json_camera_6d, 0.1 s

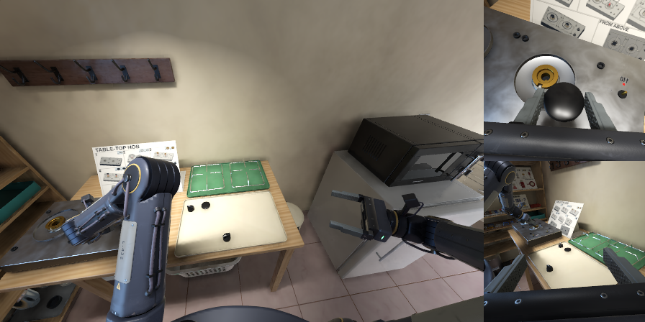R 283 143 489, -90 -17 41, 43 -58 70, 110. L -524 230 666, -32 17 93, 89 -28 36, 57. Base. Camera 726, 0 -79 -61
{"right": {"position": [0.283, 0.143, 0.489], "rotation": [-0.121, -0.799, -0.589, 0.426, -0.578, 0.696], "gripper": 0.110}, "left": {"position": [-0.524, 0.230, 0.666], "rotation": [-0.320, -0.946, 0.058, 0.890, -0.279, 0.361], "gripper": 0.057}, "base": [0.000, 0.000, 0.000]}

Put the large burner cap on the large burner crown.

{"right": {"position": [0.283, 0.143, 0.489], "rotation": [-0.121, -0.798, -0.590, 0.426, -0.578, 0.695], "gripper": 0.110}, "left": {"position": [-0.580, 0.226, 0.662], "rotation": [-0.374, -0.927, 0.032, 0.842, -0.325, 0.429], "gripper": 0.047}, "base": [0.000, 0.000, 0.000]}
